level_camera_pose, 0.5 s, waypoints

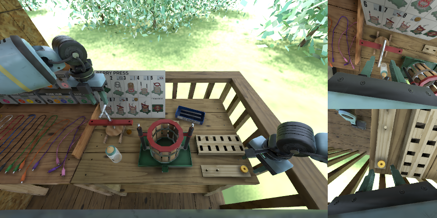R 350 496 149, 0 100 0, -35 0 94, 45. L -274 351 357, 1 100 0, 100 -1 0, 42. Base. Head 0 48. Camera 588, 0 75 67, 100 0 0
R587624287500600500465500594045 L431588339501600500600499500042 B500500500 E500500

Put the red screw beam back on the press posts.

R589635287500600500468500595045 L431595340501600500600499500042
